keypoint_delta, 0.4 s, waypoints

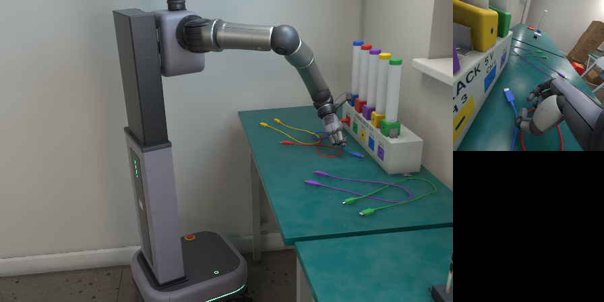R 368 621 1510, 45 88 -12, -25 0 -97, 10, tips 15 24 90, 15 55 92, 5 36 62, -8 34 56. Base. Camera 653, -2 38 92, 100 5 0

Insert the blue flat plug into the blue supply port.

R516535495504500506502500497t500500500i500500500m500500500r499500500
